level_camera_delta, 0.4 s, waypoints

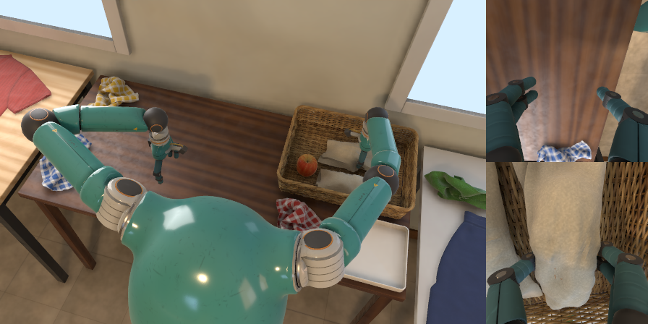R 455 1239 922, 4 99 10, 30 -11 95, 63, tips 0 -44 145, 12 37 146, -12 36 146. L -237 1149 799, 1 100 0, -29 0 -96, 92, tips 0 55 145, 12 -54 146, -12 -54 146. Base. Camera 2050, 1 81 58, 100 -2 0

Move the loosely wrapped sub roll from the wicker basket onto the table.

R496466491503500500485t500507500i500495500m500494500 L500500500500500500501t500500500i500500500m500499500 B500500500
